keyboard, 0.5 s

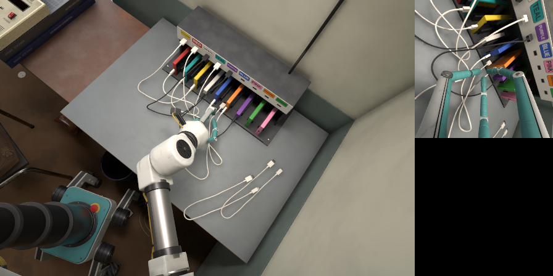R 77 775 323, 37 69 62, 92 -37 -14, 14, tips 0 -13 200, 12 7 199, -12 7 199. Base. Camera 841, 8 95 31, 100 -8 0

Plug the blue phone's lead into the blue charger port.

> d5 f29 w12 i1 e2 l1
